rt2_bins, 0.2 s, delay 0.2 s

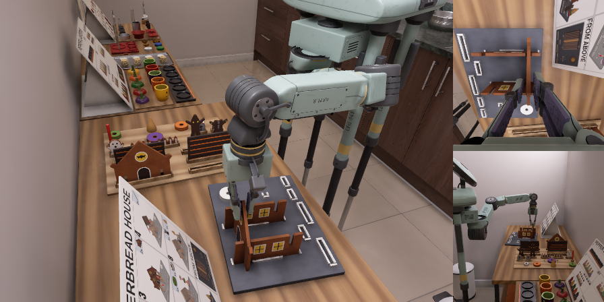R 741 252 136, 0 0 -100, 88 -47 0, 18. Base. Camera 1081 579 618, -53 -61 -59, -77 64 3

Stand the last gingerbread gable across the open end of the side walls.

0 128 126 146 128 128 128 216 128 128 128
